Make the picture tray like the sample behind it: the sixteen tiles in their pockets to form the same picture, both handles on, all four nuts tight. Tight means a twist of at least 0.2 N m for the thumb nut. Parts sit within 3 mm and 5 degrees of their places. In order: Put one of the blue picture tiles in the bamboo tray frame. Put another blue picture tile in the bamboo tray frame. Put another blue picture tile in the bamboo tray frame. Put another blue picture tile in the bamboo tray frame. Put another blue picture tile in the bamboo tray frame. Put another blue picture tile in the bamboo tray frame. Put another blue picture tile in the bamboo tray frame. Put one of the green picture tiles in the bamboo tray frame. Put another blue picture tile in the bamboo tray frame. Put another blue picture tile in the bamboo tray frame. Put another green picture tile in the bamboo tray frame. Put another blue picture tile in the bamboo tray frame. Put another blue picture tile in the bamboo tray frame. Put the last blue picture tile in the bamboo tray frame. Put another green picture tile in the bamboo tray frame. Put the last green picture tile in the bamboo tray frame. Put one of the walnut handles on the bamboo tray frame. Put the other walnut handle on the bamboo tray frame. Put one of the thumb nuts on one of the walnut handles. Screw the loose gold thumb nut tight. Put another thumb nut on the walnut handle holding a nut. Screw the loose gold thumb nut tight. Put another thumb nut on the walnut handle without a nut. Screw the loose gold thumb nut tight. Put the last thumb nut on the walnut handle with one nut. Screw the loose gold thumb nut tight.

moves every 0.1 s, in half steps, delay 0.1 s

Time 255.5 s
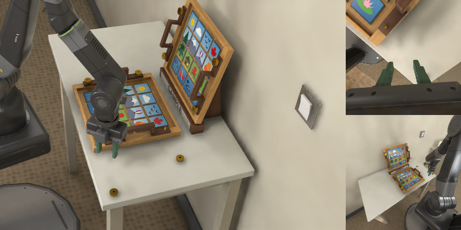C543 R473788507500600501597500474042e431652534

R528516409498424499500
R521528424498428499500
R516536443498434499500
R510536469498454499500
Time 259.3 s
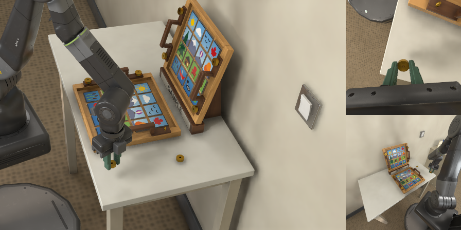C543 R477787501500600499569501572023e434655530

R483502601502454501500
R483504601502454501500
R484504590503456499500
R486506575503462499500
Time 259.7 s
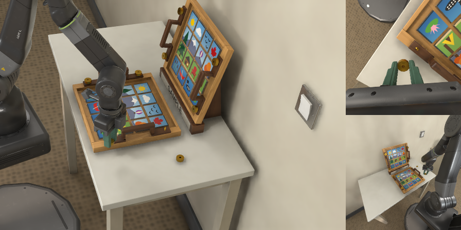C543 R474787523500600499540501592023e429651541

R493514548501474498500
R498522519500484500500
R498516504
hold
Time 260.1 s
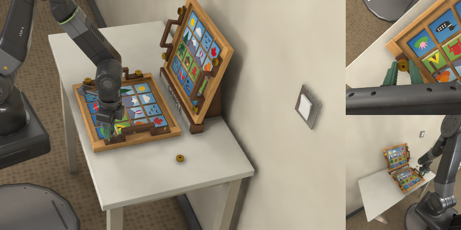C543 R472789531500600500523500597023e428651547

R500504500
hold
hold
hold
R498510499
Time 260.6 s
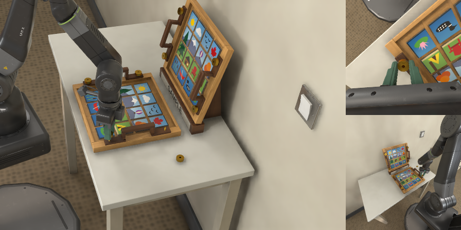C543 R472789531500600500523500597023e429651547

R498514499
R500514500
R500514500
R500514500
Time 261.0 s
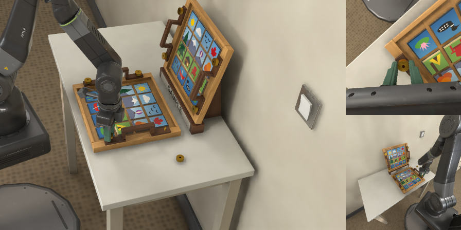C543 R472791531500600500523500597023e431652547

R498514499
hold
hold
R500504500500550500500
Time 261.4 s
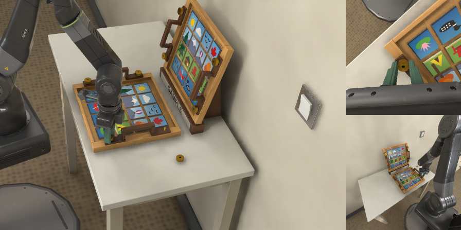C543 R472793531500600500523500597023e433653547

R498504499500598500500
R498504499500614500500
R498504499500616500500
R498504499500616500500
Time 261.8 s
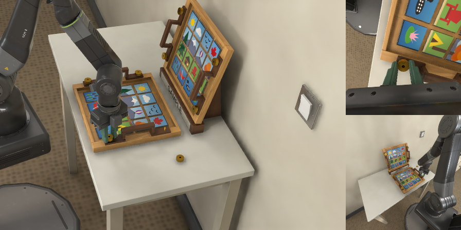C543 R472793531500600500581500559023e433653547

R497504501500616500500
R497504501500616500500
R497504501500614500500
R497504501500616500500
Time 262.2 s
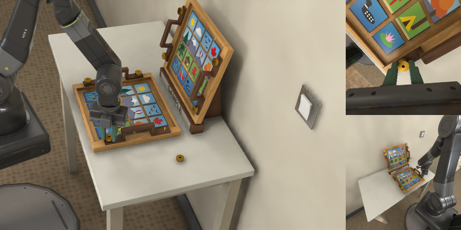C543 R472793531500600500597500475023e433653547

R497504501500616500500
R497504501500616500500
R497504501500616500500
R497504501500616500500
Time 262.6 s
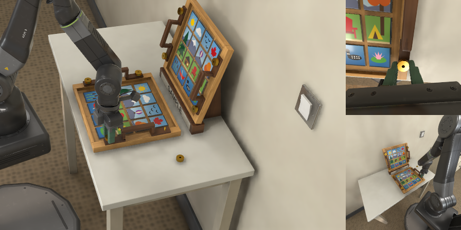C543 R472793531500600500541500409023e433653547

R499504502500616500500
R499504502500616500500
R499504502500614500500
R499504502500614500500
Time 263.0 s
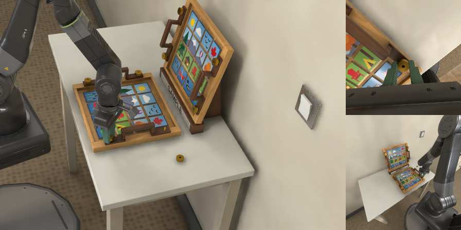C543 R472793531500600500455500411023e433653547

R499504502500616500500
R499504502500616500500
R499504502500616500500
R499504502500616500500
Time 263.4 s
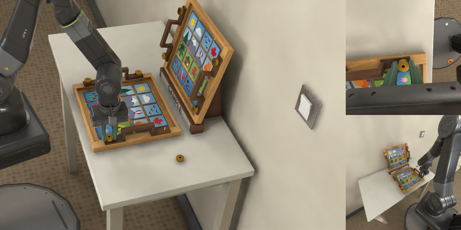C543 R472793531500600500402500479023e433653547

R500504500500616500500
R500504500500616500500
R500504500500616500500
R500504500500616500500
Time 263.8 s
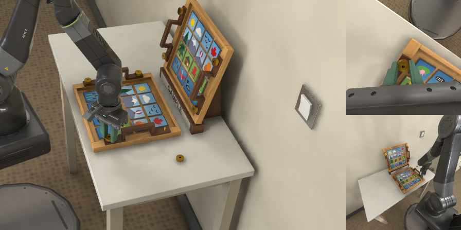C543 R472793531500600500422500563023e433653547

R500504500500608500514
R500504500500566500510
R499504502500522500500
hold
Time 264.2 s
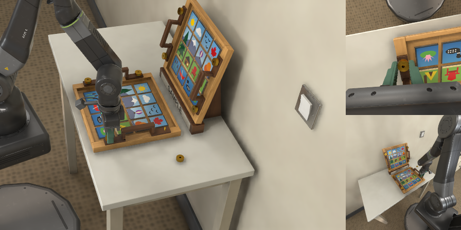C543 R472793531500600500474500597031e433653547

R498504499500492500500
R498504499500454500500
R498504499500412500500
R497504501500394500500
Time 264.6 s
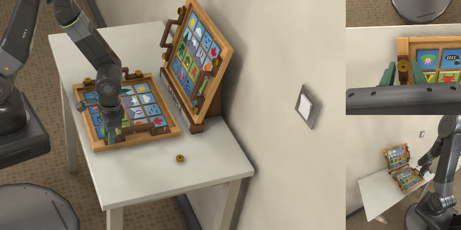C543 R472793531500600500452500588033e433653547

R497504501500392500500
R500504500500392500500
R500504500500390500500
R500504500500390500500
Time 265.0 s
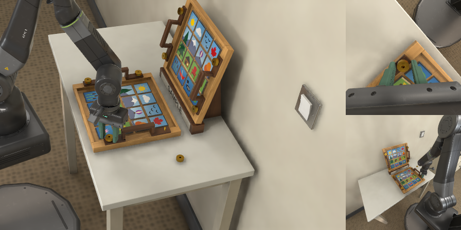C543 R472793531500600500403500523033e433653547

R500504500500392500500
R500504500500392500500
R498504499500392500500
R497504501499392502500
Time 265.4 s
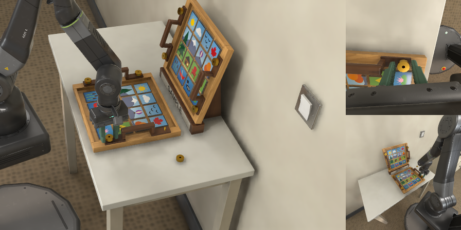C543 R472793531500600500418500443033e433653547

R499504502499392502500
R500504500500390500500
R500502500500390500500
R500502500500392500500
